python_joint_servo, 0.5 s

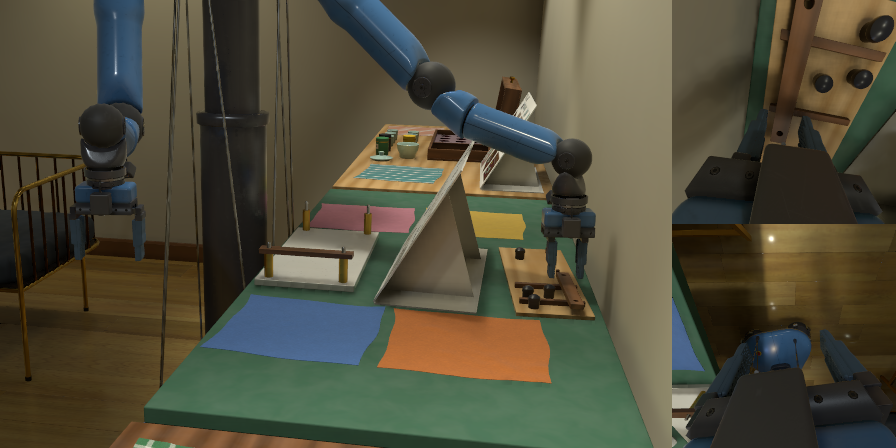R joints -9 16 89 0 -105 9, 527 -142 914, 0 0 -100, 0 -100 0, 94. L joints 59 42 33 1 -73 -66, 379 709 844, 3 3 -100, -11 -99 -3, 44. Torso joints 766. Base. Camera 1902 249 1338, -97 1 -26, 0 100 2
right.servo_j([-0.163, 0.283, 1.549, 0.000, -1.832, 0.164])
right.gripper.move(0.094)
left.servo_j([1.031, 0.736, 0.571, 0.014, -1.267, -1.144])
left.gripper.move(0.044)
torso.move(0.766)
base.move(0.000, 0.000, 0.000)

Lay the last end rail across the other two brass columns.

left.servo_j([1.034, 0.767, 0.467, 0.023, -1.185, -1.151])
